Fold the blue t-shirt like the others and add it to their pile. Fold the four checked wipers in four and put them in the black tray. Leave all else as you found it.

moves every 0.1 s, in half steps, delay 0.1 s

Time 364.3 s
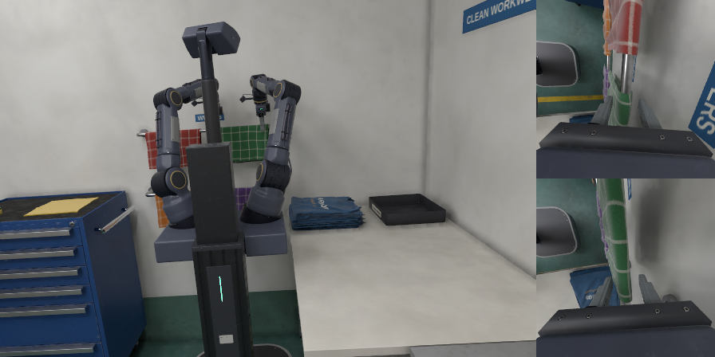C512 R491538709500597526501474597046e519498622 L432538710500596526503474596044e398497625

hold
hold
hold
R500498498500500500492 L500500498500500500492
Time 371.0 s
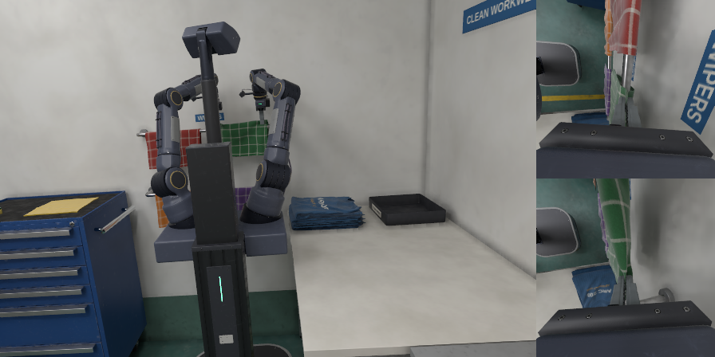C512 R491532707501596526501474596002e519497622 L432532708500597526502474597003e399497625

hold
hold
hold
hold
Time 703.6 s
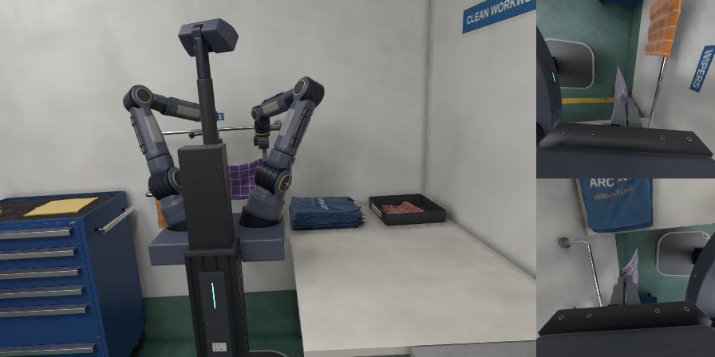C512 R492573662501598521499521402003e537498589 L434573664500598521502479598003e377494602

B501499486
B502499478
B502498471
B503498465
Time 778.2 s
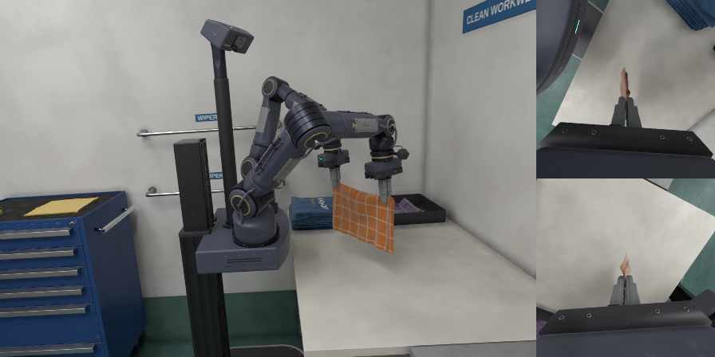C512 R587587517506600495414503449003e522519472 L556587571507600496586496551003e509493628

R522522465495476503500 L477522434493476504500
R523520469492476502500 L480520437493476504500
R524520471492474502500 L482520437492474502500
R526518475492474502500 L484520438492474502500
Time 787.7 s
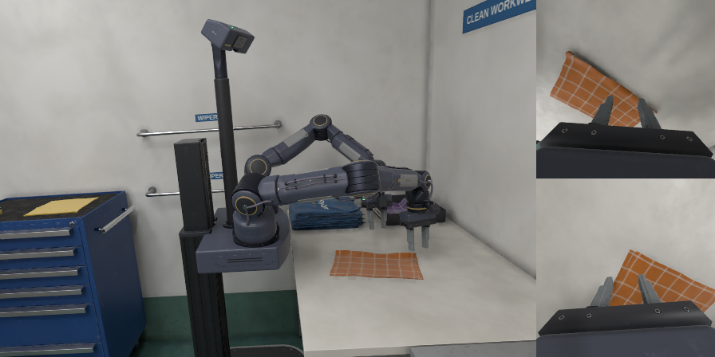C512 R618634535500600493403498475045e558559490 L600632579497598480597507524044e558539643

R489512482511534501500 L548516461507534496500
R490514484509534502500e489518474 L549518456507534496500
R487516483509534504500 L550520452507534496500
R488518485511534503500 L552522452508534498503
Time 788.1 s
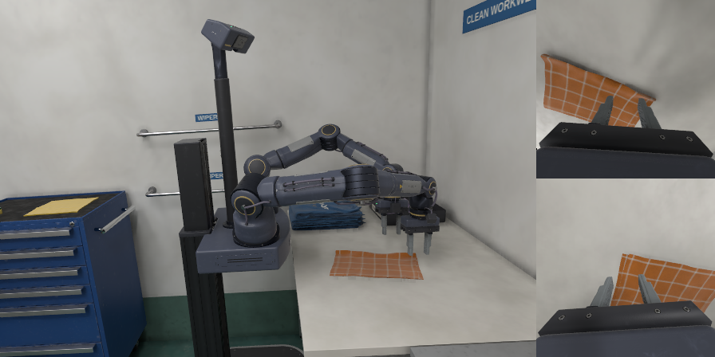C512 R617637531497600500400497497045e556561486 L610635572495599485600506502044e563547633

R488516487511532501500 L551522450506532499500
R488516487511530501500 L549524450505530497500
R494510491506520500500 L529516470503520497500
hold
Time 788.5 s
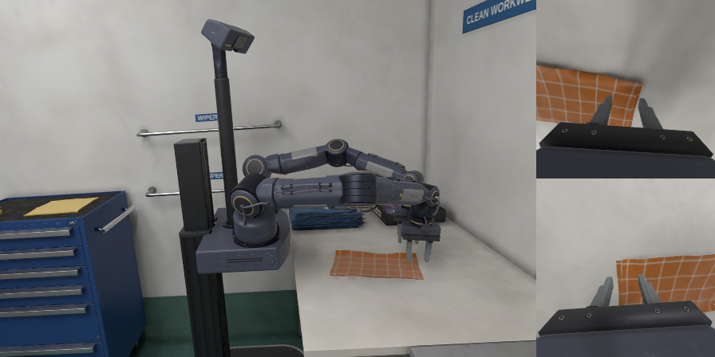C512 R614642527497599510403494523045e553563479 L622641560492599492597506476047e566564610

L501498504
R497498503
hold
hold
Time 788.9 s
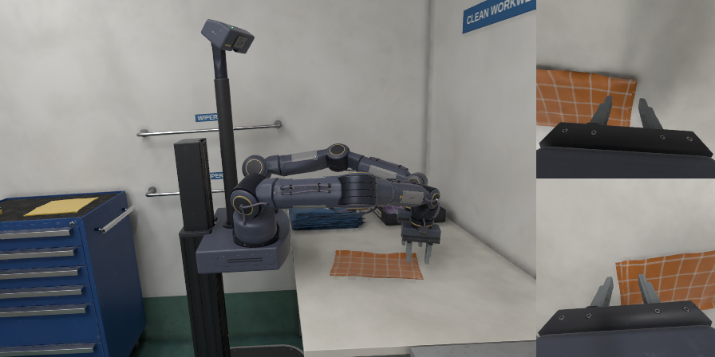C512 R614642527497599510403495524045e553563479 L623642560493599493597505475047e566564610

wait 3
R499498502
R499498504 L497496505
hold
hold
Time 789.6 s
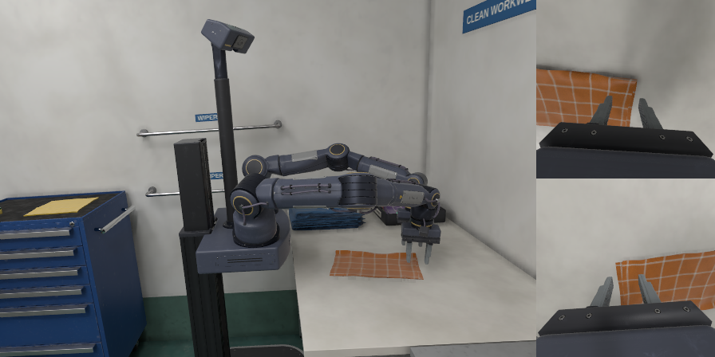C512 R615642528497599510403495524045e553563479 L623641560493599493597505475047e566563611

hold
R499514502 L499514502500500500497
R499528504 L500530502
R499534504 L500536502
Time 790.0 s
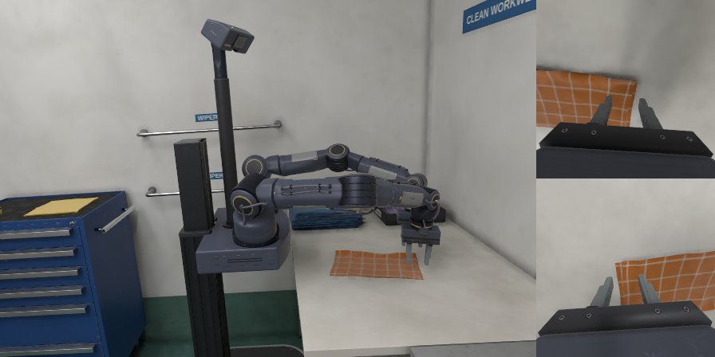C512 R614644528497599510403494524045e554564480 L623643560493599493597505475046e566564610

R501532504500500500500 L500534500502500500500
R500532502500500502500 L500534500
R500532502e506528509 L500534500
R499520502e503524503 L499520502500500500500
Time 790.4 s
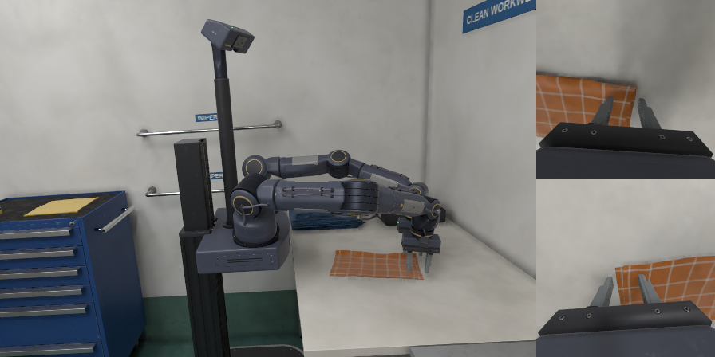C512 R615652528496599510403493524045e555570481 L623652560492600494597506475044e566571607

L499504502500500500497
L496496501500500500497
L496498501
hold
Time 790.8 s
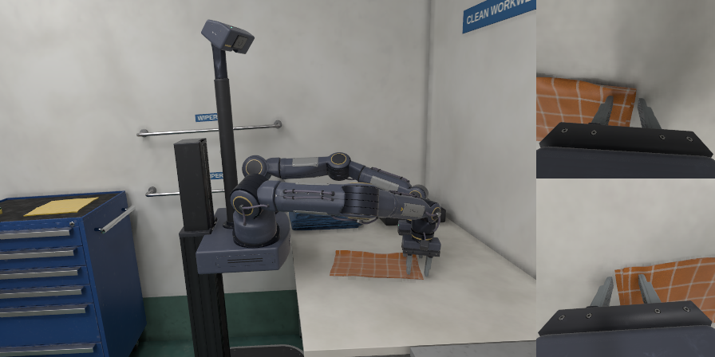C512 R615653528496599510403493524045e555571481 L624653560492600494597506475044e566572607

hold
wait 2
R499500502 L496500501
R499502502 L496502501
R499504502 L496504501
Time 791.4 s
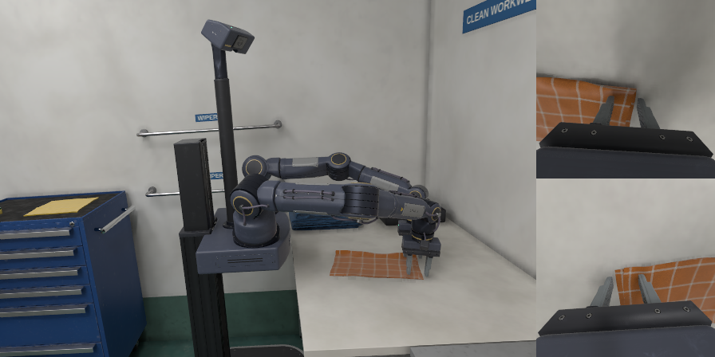C512 R615653528496599510403493524045e555571481 L623653560492599494597506475041e566572607

R498504500 L499504502
R496506501 L499506502
R497506503 L496504501
R499504502 L496504501
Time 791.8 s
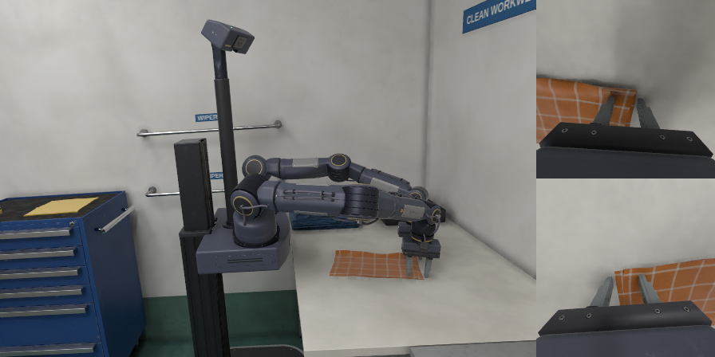C512 R615655528496599510403494524045e555572481 L623655560492599494597506475041e566573606

R499506502 L496504501
L496506501
R499504502
R497504503500500500495 L496506501500500502495
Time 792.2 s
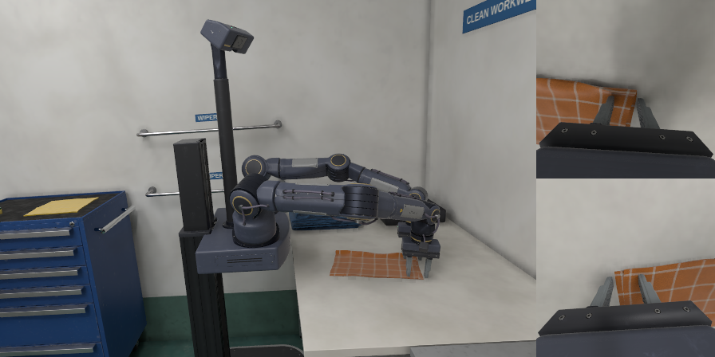C512 R615655528496599510403494524044e555572482 L623655560493600494597505475041e566574606

R493504504 L492506502
R491504504500500502488 L490506502498500500490
R489504505 L488504503
R489504505500500502493 L487504505500500502483
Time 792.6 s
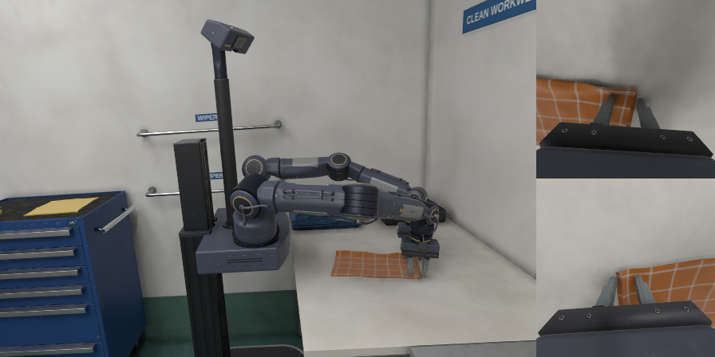C512 R615655529496600509403494524033e555571481 L623655560494600493597504475032e566572608

R487504505 L487504505
R488502503502500500493 L489504505500500502493
R488504503 L488504503
R490504502500500500494 L490504502500500500495
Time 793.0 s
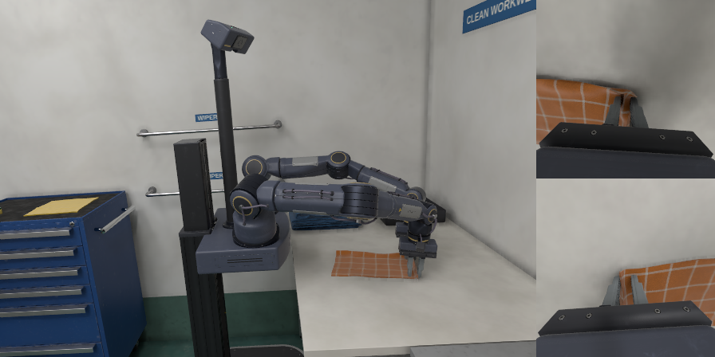C512 R613655529497599510403494524019e554571480 L621655560493600494597506475017e566571609

R491504504 L491504504
R491504504500500500495 L491506504498500500495
R489504505 L491506504
R490504502 L488506503500500502495
